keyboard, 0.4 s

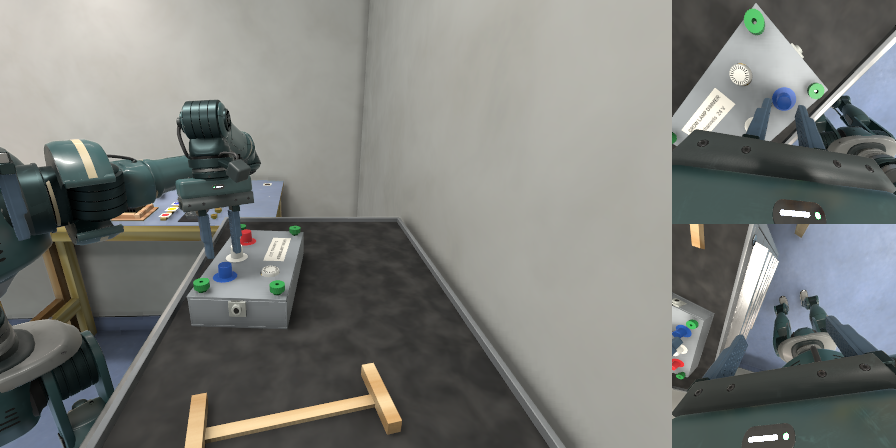R -386 156 313, 0 100 0, -71 0 -70, 110. L -184 262 536, 9 99 -15, -85 0 -52, 34. Base. Camera 1457, 1 37 93, 100 -3 0

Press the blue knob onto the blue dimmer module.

L> a9 r40 w51 k6 l2 z36
